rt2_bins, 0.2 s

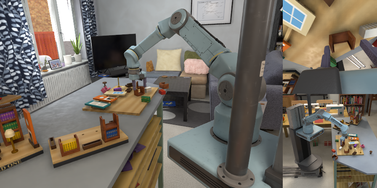R 664 51 67, -1 0 -100, 14 -99 0, 71. Camera -281 599 393, 80 -50 -32, -54 -84 -4

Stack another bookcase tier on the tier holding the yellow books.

0 128 128 120 128 128 128 5
